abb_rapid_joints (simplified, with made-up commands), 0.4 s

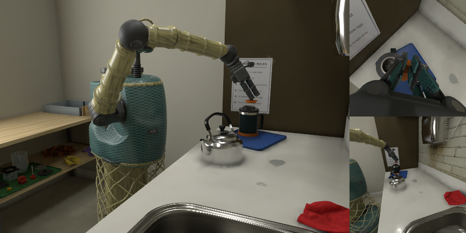R joints 134 5 80 101 -71 -52 -135, 578 343 221, 34 44 -83, 79 -61 0, 13. Torso joints 476. Camera 1461 -789 407, -79 58 -21, 60 80 0
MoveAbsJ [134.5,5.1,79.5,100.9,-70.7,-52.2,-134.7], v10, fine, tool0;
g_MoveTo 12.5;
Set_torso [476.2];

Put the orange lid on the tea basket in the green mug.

MoveAbsJ [135.1,3.1,80.2,101.2,-71.4,-52.0,-132.0], v80, fine, tool0;
g_MoveTo 0.0;
